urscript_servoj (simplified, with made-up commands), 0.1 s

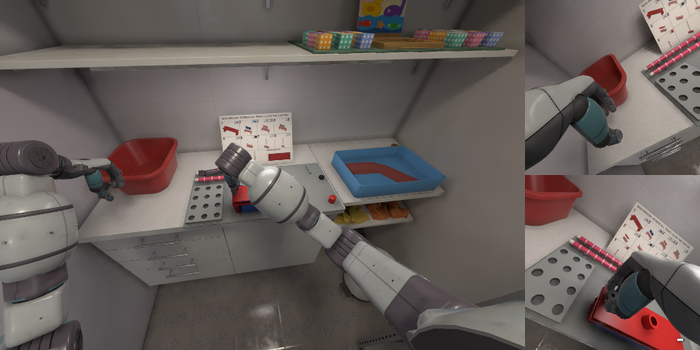R joints 46 15 -45 110 11 -100 48, 647 37 1015, 0 0 -100, 100 -1 0, 19, tips 21 37 153, 30 77 154, 5 77 154. L joints 29 29 15 113 33 -102 -2, 616 459 1092, -1 0 -100, -100 1 1, 43, tips 21 -26 153, 30 -89 155, 6 -90 154. Torso joints 565. Base. Head -8 42. Camera 116 -11 1552, 74 -10 -67, -14 -99 0
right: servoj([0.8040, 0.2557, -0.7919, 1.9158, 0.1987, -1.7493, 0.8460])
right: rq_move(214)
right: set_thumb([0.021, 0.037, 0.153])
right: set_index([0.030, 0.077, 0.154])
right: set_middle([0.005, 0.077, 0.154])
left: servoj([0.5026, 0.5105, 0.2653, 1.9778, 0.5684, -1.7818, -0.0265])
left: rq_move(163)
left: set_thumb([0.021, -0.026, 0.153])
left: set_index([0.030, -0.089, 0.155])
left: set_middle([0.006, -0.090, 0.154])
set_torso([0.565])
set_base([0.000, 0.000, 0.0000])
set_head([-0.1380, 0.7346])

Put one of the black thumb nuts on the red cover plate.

right: servoj([0.7965, 0.2568, -0.7956, 1.9134, 0.1931, -1.7410, 0.8481])
right: rq_move(246)
right: set_thumb([0.023, 0.054, 0.148])
right: set_index([0.030, 0.067, 0.151])
right: set_middle([0.006, 0.070, 0.152])
left: set_thumb([0.022, -0.026, 0.153])
left: set_middle([0.006, -0.089, 0.154])
set_base([0.000, 0.000, 0.0001])
